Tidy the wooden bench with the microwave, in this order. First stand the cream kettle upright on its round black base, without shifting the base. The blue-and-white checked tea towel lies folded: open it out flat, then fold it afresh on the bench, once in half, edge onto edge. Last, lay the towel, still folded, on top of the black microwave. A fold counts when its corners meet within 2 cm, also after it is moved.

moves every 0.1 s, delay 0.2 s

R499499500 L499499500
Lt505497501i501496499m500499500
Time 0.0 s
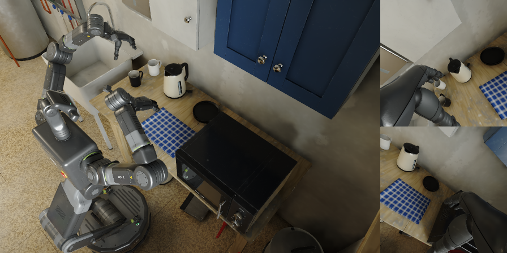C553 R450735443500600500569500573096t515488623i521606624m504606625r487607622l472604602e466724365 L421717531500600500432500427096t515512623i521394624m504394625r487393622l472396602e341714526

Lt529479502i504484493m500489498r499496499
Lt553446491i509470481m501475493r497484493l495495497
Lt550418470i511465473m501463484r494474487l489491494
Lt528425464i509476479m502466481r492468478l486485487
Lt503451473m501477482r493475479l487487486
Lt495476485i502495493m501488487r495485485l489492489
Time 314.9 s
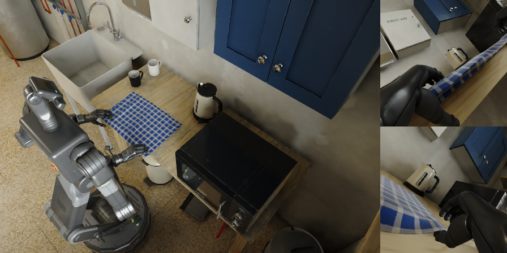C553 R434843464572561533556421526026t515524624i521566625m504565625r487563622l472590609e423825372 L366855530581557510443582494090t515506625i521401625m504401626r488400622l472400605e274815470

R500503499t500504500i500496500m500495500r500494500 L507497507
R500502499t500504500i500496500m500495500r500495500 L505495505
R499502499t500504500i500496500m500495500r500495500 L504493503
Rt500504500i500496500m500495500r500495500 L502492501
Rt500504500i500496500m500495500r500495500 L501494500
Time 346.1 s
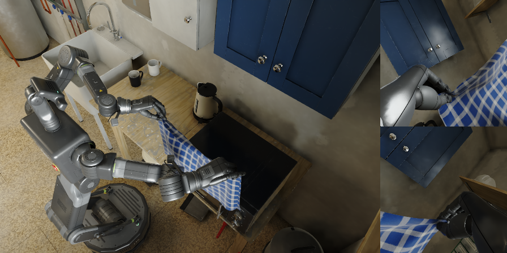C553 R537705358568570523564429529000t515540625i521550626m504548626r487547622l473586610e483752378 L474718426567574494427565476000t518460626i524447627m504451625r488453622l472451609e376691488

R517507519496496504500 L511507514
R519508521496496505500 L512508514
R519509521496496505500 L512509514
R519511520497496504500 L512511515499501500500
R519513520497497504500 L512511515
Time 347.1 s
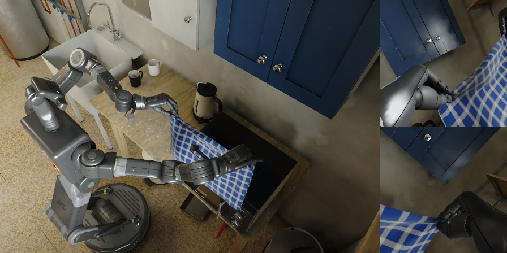C553 R555717376554581522569442544000t514540625i521550626m504549626r487547622l473586610e483754383 L487728439566574492426563477000t518460626i524447627m504451625r488453622l472451609e382702497

R517521519497498503500 L512517515e510525509
R517521519498498503500 L512517516500501500500e510526508
R516521520498498504500 L512517515499501500500e509528508
R516522519498498504500 L512517515
R516521519498498503500 L512518515
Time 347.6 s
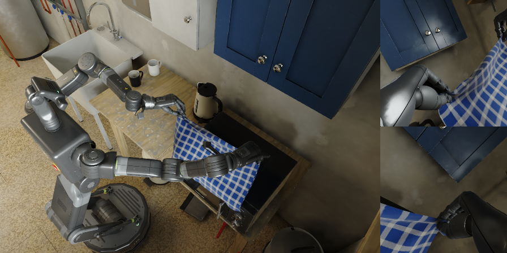C553 R565728385548585520570449550000t514540624i521550626m504549626r487547622l473586610e483757387 L494738447566575491426563477000t518460626i524447627m504451625r488453622l472451609e386714502

R516520518498498502500 L511517514500501499500e506522504
R515519518498498501500 L511516513e507527504
R514519517498499501500 L511515514e506523502
R513519516 L510515514e504516500
R512518515500500500500 L509514513500501500500e504513499
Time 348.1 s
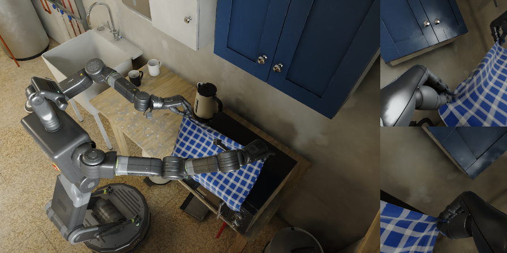C553 R574740395543589518571455554000t514540624i521550626m504549626r487547622l473586610e483758390 L501747454566574489426563478000t518460626i524447627m504451625r488453622l472451609e389726506

R511517515 L509513512
R511516514501500499500 L509512511
R511516514 L509512511e504516497
R511516514501500498500 L509512512e505522497
R510516514501500498500 L509513512
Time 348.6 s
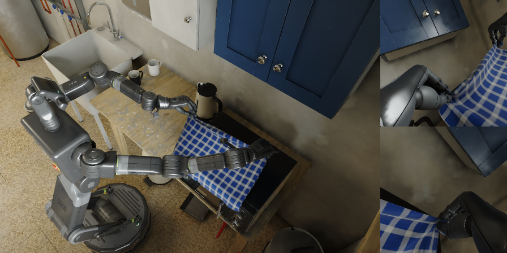C553 R582751404542589519571455554000t514540624i521550626m504549626r487547622l473586610e483761393 L508755461566574488425563478000t518460626i524447627m504451625r488453622l472451609e391735506

R510516514 L509513512
R510515514501501499500 L508512511
R510515514502501498500 L508512511
R510516513 L508512511
R510516513501500498500 L509512511499501500500
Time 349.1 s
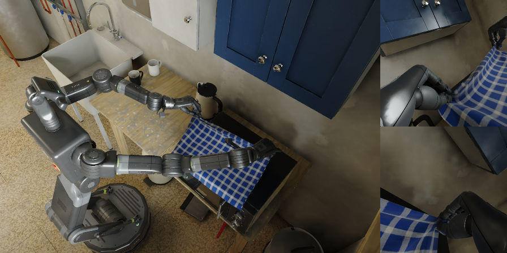C553 R588759410544588520570453553000t514540624i521550626m504549626r487547622l473586610e482762395 L513762467566574488425563478000t518460626i524447627m504451625r488453622l472451609e392742506

R509514512 L508511511
R508512511501500499500 L506509510
R506509509 L504507507500500499500
R504507507 L503505506
R502504505500500499500 L502504504
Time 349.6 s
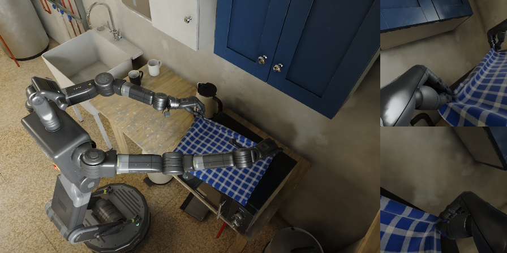C553 R594768417545586521569451552000t514540624i521550626m504549626r487547622l473586610e482760396 L518768472565574487425562479000t518460626i524447627m504451625r488453622l472451609e394746503

R500503503 L501503503
hold
R497499501
hold
hold
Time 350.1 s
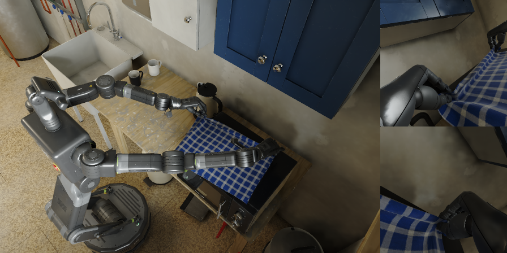C553 R596771419546586522569450552000t514540624i521550626m504549626r487547622l473586610e483757396 L520771474566574487425563479000t518460626i524447627m504451625r488453622l472451609e395748502

hold
R497498500
hold
L497498499
L496498499
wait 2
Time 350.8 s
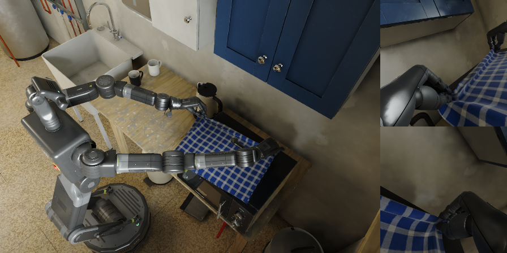C553 R596771419546586522569450552000t514540624i521550626m504549626r487547622l473586610e483757396 L520771474566574487425563479000t518460626i524447627m504451625r488453622l472451609e395748502

L498499500
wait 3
Lt499485494i497510496m500501499r499496500l499497500
Lt498499498i497498499m500491500r499490500l499489501
Lt498511498i498488499m500482501r499479502l499483500
Lt498515499i499490498m500484500r500485500l500486500
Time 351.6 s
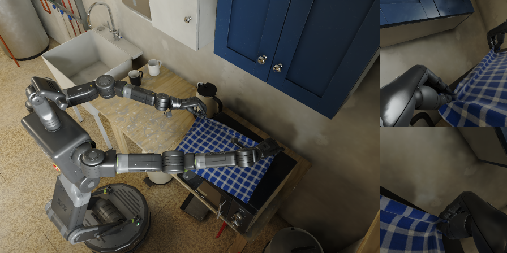C553 R596771419546586522569450552000t514540624i521550626m504549626r487547622l473586610e483757396 L520771474566574487425563479000t517460625i523446627m504450625r487449622l472447610e394748502

Lt499515500i499487499m500488500r501492499l501493499
Lt499507500i499493500m500496500r501496499l501494499
Li500497500l501496500
Lt500499500
Li500501500r500499500
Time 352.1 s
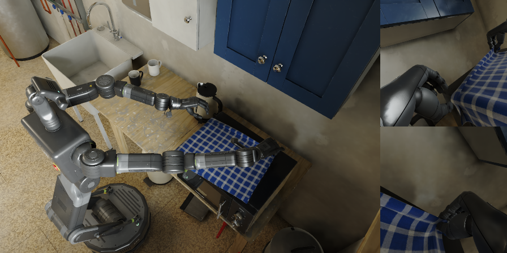C553 R596771419546586522569450552000t514540624i521550626m504549626r487547622l473586610e483757396 L520771474566574487425563479027t515474624i521432625m504432626r488433622l472431609e394748502

hold
hold
hold
hold
L497498500
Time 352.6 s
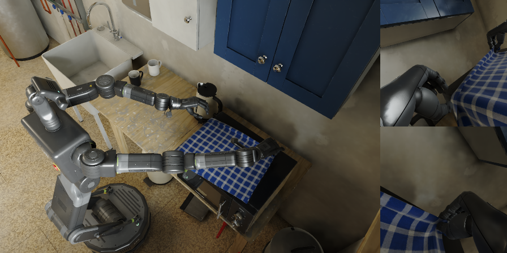C553 R596771419546586522569450552000t514540624i521550626m504549626r487547622l473586610e483757396 L520771474566574487425563479026t515474624i521433625m504432626r488432622l472430609e394748502

L496496501
L495493501
L493490502e500489502
L491488503e498486505
L486486501501501501500e495490510
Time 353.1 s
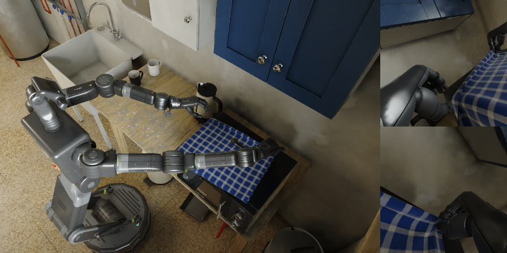C553 R596771419546586522569450552000t514540624i521550626m504549626r487547622l473586610e483757396 L519769474566574487425563478026t515474624i521433625m504432626r488432622l472430609e394748503

L481486498502503503500e492494513
L475488493503505504500
L470491489504506505500
L464495482506508506500
L460498478507509508500e488483514
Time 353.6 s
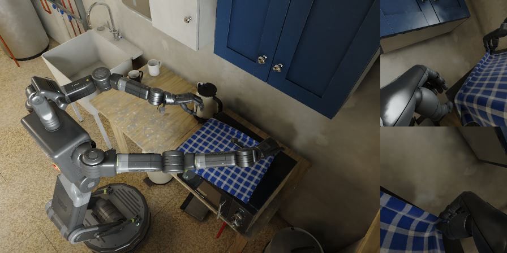C553 R596771419546586522569450552000t514540624i521550626m504549626r487547622l473586610e483757396 L510763473562577486422561484026t515474624i521433625m504432626r488432622l472430609e390742510

L457500475508510509500e487484513
L456501474508511510500e489480509
L458501474508511509500e491478505
L459501475507510509500e493486504
L464502479506508508500e495492503
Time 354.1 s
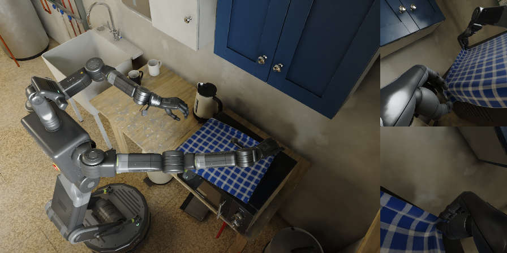C553 R596771419546586522569450552000t514540624i521550626m504549626r487547622l473586610e483757396 L490764462549586488413550505026t515474624i521433625m504433626r488432622l472430610e383734518

L470501483505507507500e497493501
L478500487504505505500e499491498
L485500491503504503500
L492499495
hold
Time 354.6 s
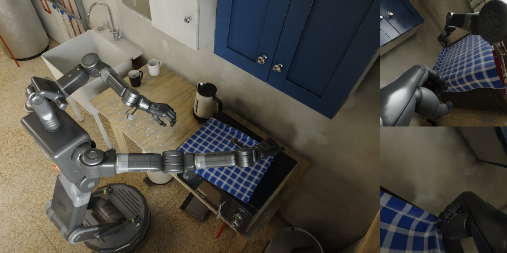C553 R596771419546586522569450552000t514540624i521550626m504549626r487547622l473586610e483757396 L474765452537592491410538521026t515474624i521433625m504433626r488432622l472430610e379727520

hold
L498499500
hold
R498498499501501499500
hold
R500499498501502499500
R502499497501503499500
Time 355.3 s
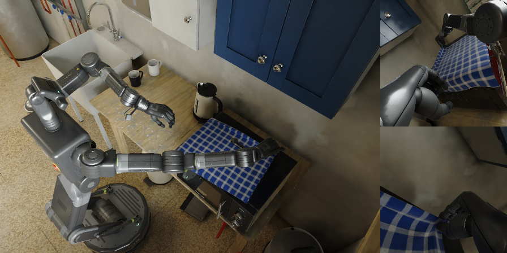C553 R596771419547586522569449551000t514540624i521550626m504549626r487547622l473586610e483758396 L474765452537593491410538521026t515474624i521433625m504433626r488432622l472430610e379727520

R503499495501504498500
R505499494502505497500
R506500494502505497500
R506500493503505497500
R506500493503505497500
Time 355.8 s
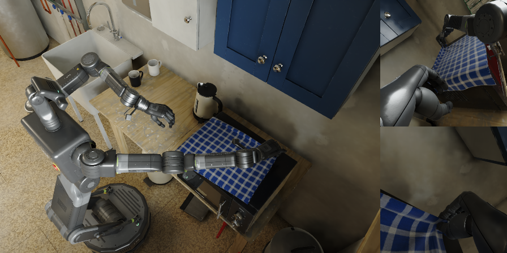C553 R599771417550584521571446546000t514540624i521550626m504549626r487547622l473586610e483757396 L474765452537593491410538521026t515474624i521433625m504433626r488432622l472430610e379727520

R505500494502505497500
R503499496501504498500
R501499498501503498500
R500498499
R498499499
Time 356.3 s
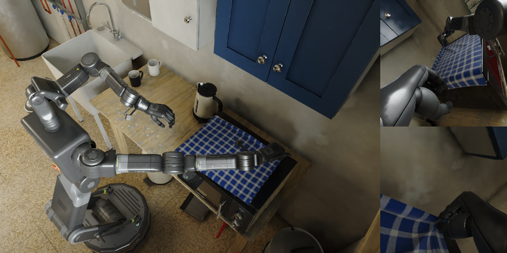C553 R603772414555581520572442538000t515540624i521550626m504549626r487547622l473586610e483756394 L474765452537593491410538521026t515474624i521433625m504433626r488432622l472430610e379727520

R497498499
hold
hold
hold
hold
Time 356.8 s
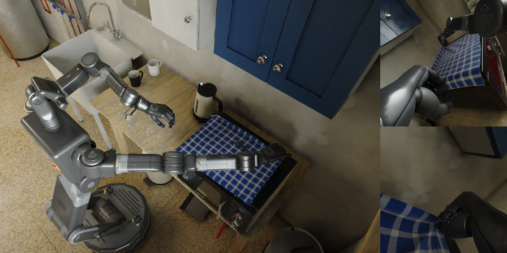C553 R604772414556580520572441537000t515540624i521550626m504549626r487547622l473586610e483755394 L474765452537593491410538521026t515474624i521433625m504433626r488432622l472430610e379727520

hold
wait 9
R497498499500501500500
R498498498501502499500
R499498497501503498500
R500498496501504498500
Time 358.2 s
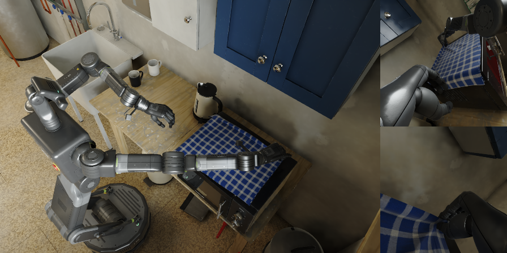C553 R604772414556580519572441537000t515540624i521550626m504549626r487547622l473586610e483755394 L474765452537593491410538521026t515474624i521433625m504433626r488432622l472430610e379727520

R501498494501506498500
R502499492501507498500
R502499492502507497500
R502498492502507497500
R502499493501506497500
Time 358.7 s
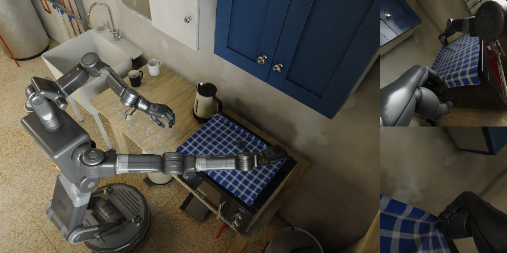C553 R606772411560578516573438530000t515540625i521550626m504549626r487547622l473586610e483757395 L474765452537593491410538521026t515474624i521433625m504433626r488432622l472430610e379727520

R501499494501505498500
R500498495501504498500
R499498497
hold
R497498499500501500500
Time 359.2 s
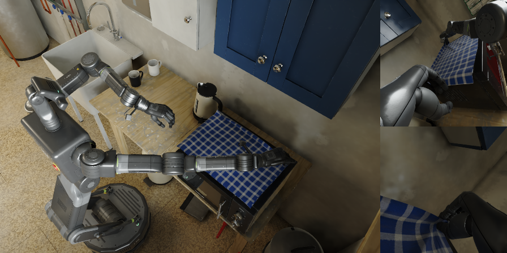C553 R609772407565575512572434520000t515540625i521550626m504549626r487547622l473586610e483758395 L474765452537593491410538521026t515474624i521433625m504433626r488432622l472430610e379727520

hold
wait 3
Rt505536480i497478489l500499500
Rt503526488i498486494m500495496r500504500l500495501
Rt501506496i499502498m499508499r500512501l499491501
Rt500490500i500513500m500516500r500516500l500484499
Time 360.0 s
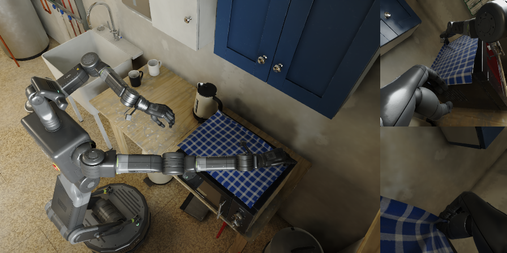C553 R609772407565575511573434520000t515540625i521550626m504549626r487547622l473586610e483758395 L474765452537593491410538521026t515473624i521433625m504433626r488432622l472430610e379727520

Rt501487500i503514500m500515499r500510500
Rt501484501i502513499m501511500r500508499
Rt500493501i501505500m500504500r500505500l500498500
Rt500499501
R496497500i500499500
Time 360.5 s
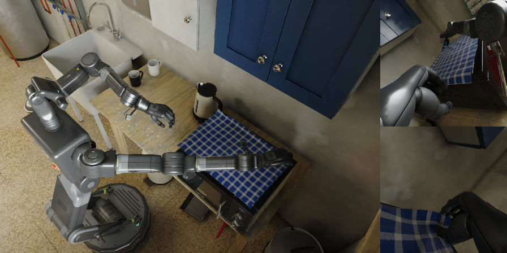C553 R609772407565575511573434520024t515528624i521566625m504566625r487563621l473569609e483758395 L474765452537593491410538521026t515474624i521433625m504433626r488432622l472430610e379727520

Ri500499500m500499500
R497497500
R497497500t500500499
R497496500
R496496500
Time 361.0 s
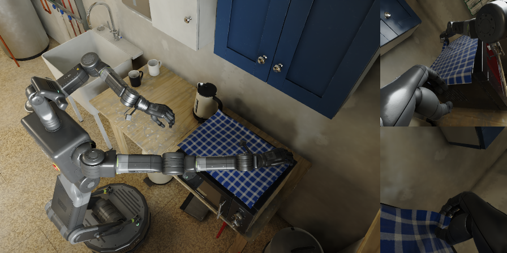C553 R609772407565575511573434520023t515528625i521566625m504565625r487566622l472568609e483758395 L474765452537593491410538521026t515474624i521433625m504433626r488432622l472430610e379727520

R496496500
R496495500
R496493500
R495489500
R494486500
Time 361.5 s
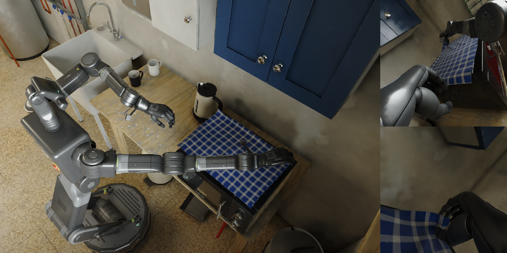C553 R609771407565575511573434520023t515528624i521566625m504565625r487566622l472568609e483758395 L474765452537593491410538521026t515474624i521433625m504433626r488432622l472430610e379727520

R493483499
R491479499499499500500
R487475500497498502500
R484473500495497504500
R479469500493497506500
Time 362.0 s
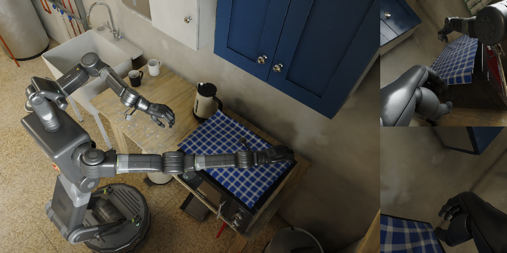C553 R607763407565576511573435521023t515528624i521566625m504565625r487566622l472568609e482760397 L474765452537593491410538521026t515473624i521433625m504433626r488432622l472430610e379727520

R476467500491496508500e501486506
R475469500491495508500
R478473500492495507500
R484480500493497505500 L498499500
R489486499496498504500
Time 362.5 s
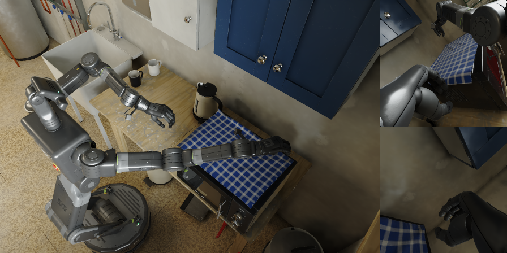C553 R598751407556583505577446533023t515528624i521566625m504565625r487566622l472568609e483756399 L474765452537593491410538521026t515474624i521433625m504433626r488432622l472430610e379727520

R493493500498499502500
hold
R498498500
hold
hold
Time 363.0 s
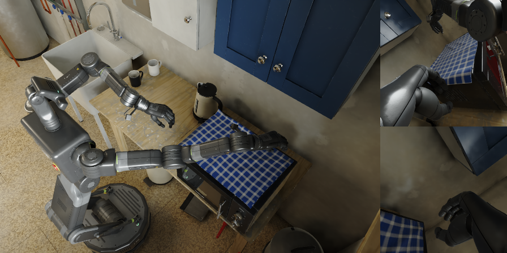C553 R593745407551586501579453539023t515528624i521566625m504565625r487566622l472568609e483752400 L474765452537593491410538521026t515474624i521433625m504433626r488432622l472430610e379727520

hold
hold
R497498500
hold
R497498500
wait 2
R495496498t500494500i500506500m500507500r500506500l500506500 L496499502t500506500i500494500m500494499r500494500l500494500
R492492495t500488500i500512500m500512500r500511500l500512500 L493499504500499500500t500512500i500488500m500489499r500489500l500488500
R487486491501500499500t500484500i500516500m500515500r500512500l501513500 L489498507500498499500t500516500i500484500m500484500r500488500l500484500
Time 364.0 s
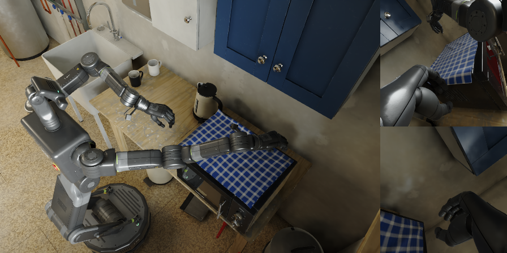C553 R593745406551586501579453539023t515528624i521566625m504565625r487566622l472568609e483753400 L474765452537593491410538521026t515474624i521433625m504432626r488432622l473430610e379727520

R482481487t500482500i500517500m500517500r500514500l501515500 L485498509500498498500t500517500i500483500m500483500r500486500l501486499
R476475482502500499500t500487500i500513500m500513500r500514500 L480498512499497497500r500488500
R472471478502499499500t500492500 L477498515499496496500m500494500
R468471474502500498500l500503499 L475498517500495496500l500499500
R465473471502500497500 L473499518500495497500e480503517
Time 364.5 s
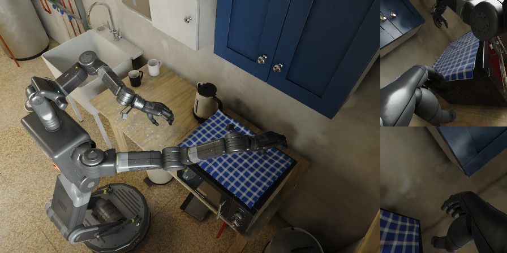C553 R587738401552585502579451538064t515507624i521587626m504586625r487584622l473588609e483755399 L469765456539592492410540518066t515493624i521412625m504412625r487414622l473411609e375728525

R463478468503500497500 L473499518500496497500l499499500e479502516
R461482465504500497500 L474499518500496497500l499498500e478503516
R459487463504500497500 L474499517500495497500e479505515
R457491461505500497500 L474499517499495496500e478505514
R456493460505500496500 L474498518499495496500e477507514
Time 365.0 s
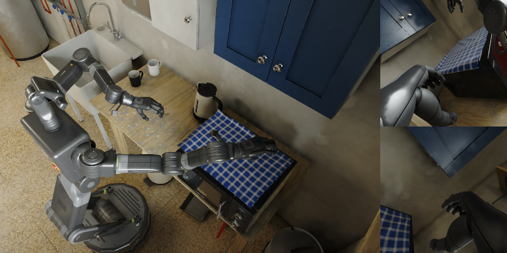C553 R570726386556582506576445536070t515504624i521589626m504589625r487590622l473590609e483759394 L456764465545589495412546511070t515496624i521411625m504411625r487410622l472409609e364731534

R455494460505500496500 L474499518500496497500e477506512
R457494462504499496500 L475499517500496497500e477507512
R459495463504499497500 L477499516500496497500e478505510
R465495468503500498500 L481498513500496497500
R472496474503500498500 L484499511500497498500
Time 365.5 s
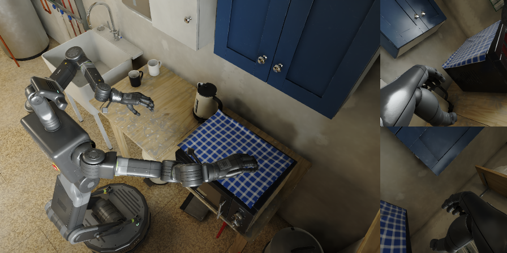C553 R549723367562577513571437531070t515504624i521589626m504589625r487590622l473590609e482763388 L444764474551586498414551503070t515496624i521411625m504411625r487410622l472410609e351734541

R480497483502500498500 L488499508
R486498489 L492500506500499499500
R493498495501500500500
L498499502
hold
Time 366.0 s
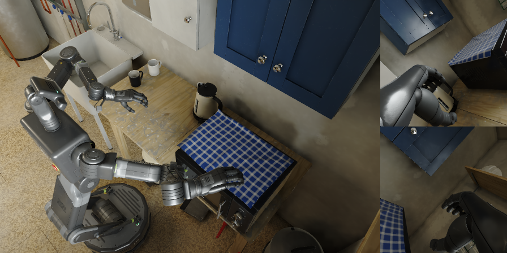C553 R536721356565574516569433529070t515504624i521589626m504589625r487590622l473590609e482763383 L437764479554584501416554499070t515496624i521411625m504411625r487410622l472410609e344736544

hold
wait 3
L500500501
hold
hold
hold
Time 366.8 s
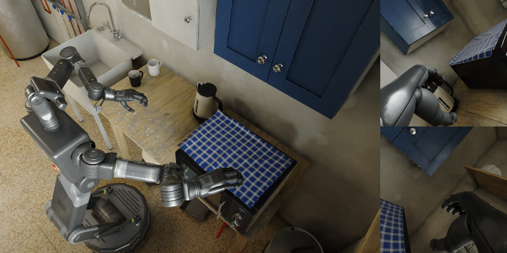C553 R536721355565574517569433528070t515504624i521589626m504589625r487590622l473590609e482762382 L437764480555584501416555499070t515496624i521411625m504411625r487410622l472410609e343736544

hold
hold
hold
hold
hold
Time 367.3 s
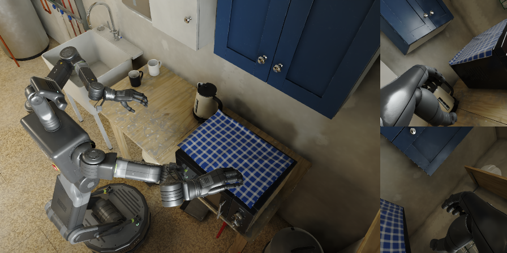C553 R536721355565574517569433528070t515504624i521589626m504589625r487590622l473590609e482762382 L437764480555584501416555499070t515496624i521411625m504411625r487410622l472410609e343737544

hold
hold
hold
hold
hold
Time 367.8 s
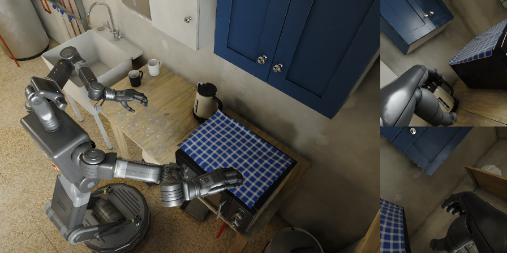C553 R536721355565574517569433528070t515504624i521589626m504589625r487590622l473590609e482762382 L437764480555584501416555499070t515496624i521411625m504411625r487410622l472410609e343737544

done
